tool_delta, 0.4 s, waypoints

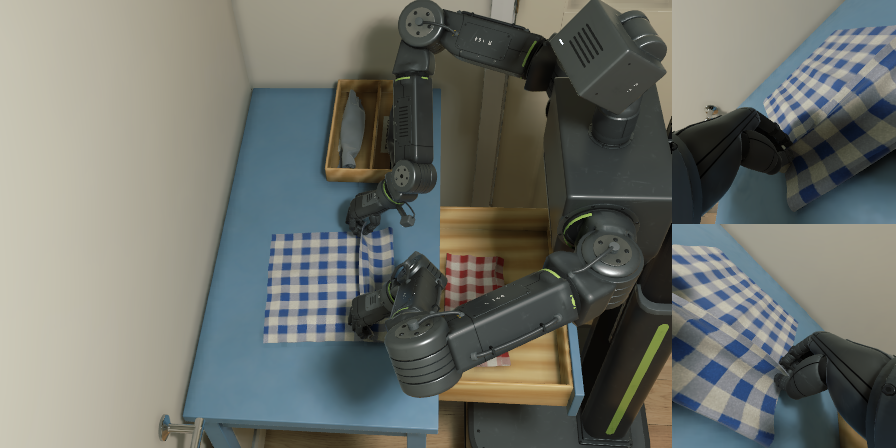R -45 1344 998, -5 100 1, -99 -5 9, 0, tips 13 38 102, 18 49 105, 3 48 104, -10 45 102, -24 47 92. L -42 1344 774, -4 100 0, 100 4 -3, 0, tips 13 -38 102, 18 -48 105, 3 -47 104, -11 -43 102, -23 -45 92. Base. Camera 2154, -6 79 60, 100 8 0

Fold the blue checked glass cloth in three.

R503534504494501495500t501509496i499492497m500498499l500500500 L498473503503500500500t502489495i499509497m500502499l500500500 B500500500
